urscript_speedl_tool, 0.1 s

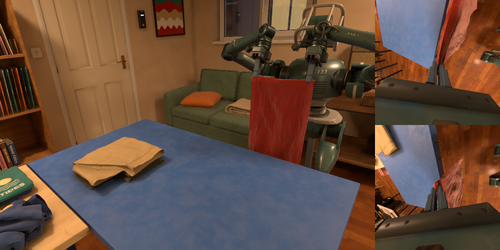R 309 221 1124, -29 90 -33, 59 44 68, 4. L 487 223 970, -29 90 -34, 59 44 67, 5. Base. Camera 1311, -2 37 93, 100 6 0

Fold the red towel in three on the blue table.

speedl(in_tool([0.002, 0.046, 0.129, -0.08, 0.01, 0.02]), a=5) # right
rq_move(255) # right
speedl(in_tool([-0.002, 0.049, 0.128, -0.08, 0.00, 0.00]), a=5) # left
rq_move(239) # left
set_base([0.000, 0.000, 0.00])
